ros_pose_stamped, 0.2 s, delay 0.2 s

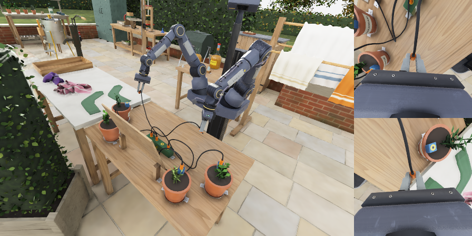R 528 -380 207, 28 -4 -96, 75 -61 24, 15. L 543 194 196, 24 -1 -97, -82 -54 -20, 15. Base. Camera 1210 541 759, -64 -51 -57, -66 74 8
right_pose: {position: {x: 0.5285, y: -0.3803, z: 0.2068}, orientation: {x: 0.890, y: 0.433, z: 0.118, w: 0.079}}
right_gripper: {position: 0.0146}
left_pose: {position: {x: 0.5434, y: 0.1941, z: 0.1956}, orientation: {x: -0.871, y: 0.476, z: -0.106, w: 0.054}}
left_gripper: {position: 0.0146}
base: {forward: 0.0000, left: 0.0000, turn_left: 0.000}

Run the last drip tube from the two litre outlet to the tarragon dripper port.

right_pose: {position: {x: 0.5795, y: -0.3821, z: 0.2215}, orientation: {x: 0.912, y: 0.345, z: 0.223, w: 0.020}}
right_gripper: {position: 0.0001}
left_pose: {position: {x: 0.6060, y: 0.1089, z: 0.1944}, orientation: {x: -0.890, y: 0.403, z: -0.212, w: -0.007}}
left_gripper: {position: 0.0003}
base: {forward: -0.0001, left: 0.0000, turn_left: 0.000}
